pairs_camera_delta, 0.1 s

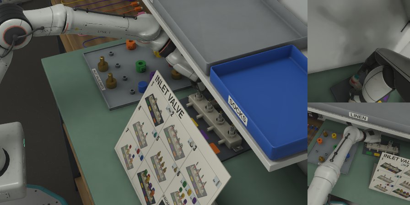R 184 -49 1619, 34 68 65, 82 12 -56, 29, tips 21 33 176, 21 104 178, 9 62 105, -14 57 94, -30 55 85. Base. Camera 1130, -3 -74 -68

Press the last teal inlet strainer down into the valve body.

position x=+0 y=+6 z=+5 rotation rx=+0.5 ry=-1.2 rz=+1.0 grip=-3 thumb thumb_x=+0 thumb_y=+0 thumb_z=+0 index index_x=+1 index_y=-8 index_z=-1 middle middle_x=+0 middle_y=+0 middle_z=+0 ring ring_x=+0 ring_y=+0 ring_z=+0 little little_x=+0 little_y=+0 little_z=+0 | base forward=+0 left=+0 turn_left=+0.0
